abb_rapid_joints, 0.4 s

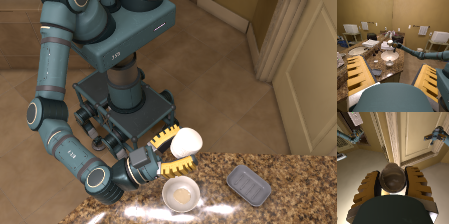R joints 64 108 116 79 148 -58 102, 654 -299 320, 43 82 37, -89 47 0, 49. L joints 21 19 3 100 65 83 51, 541 195 470, 18 -98 -7, -98 -18 -11, 87. Torso joints 216. Camera 834 -550 890, -39 42 -82, 72 70 2
T_ROB_R: MoveAbsJ [63.6,107.8,115.5,78.7,148.1,-58.3,102.0], vmax, fine, tool0;
T_ROB_R: g_MoveTo 49.4;
T_ROB_L: MoveAbsJ [20.9,19.3,3.2,99.6,65.4,83.4,51.3], vmax, fine, tool0;
T_ROB_L: g_MoveTo 87.0;
Set_torso [216.5];

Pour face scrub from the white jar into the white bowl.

T_ROB_R: MoveAbsJ [63.8,115.9,114.5,69.7,146.1,-67.3,91.5], vmax, fine, tool0;
T_ROB_R: g_MoveTo 39.6;
T_ROB_L: MoveAbsJ [20.9,19.2,3.2,99.5,65.4,83.4,51.3], vmax, fine, tool0;
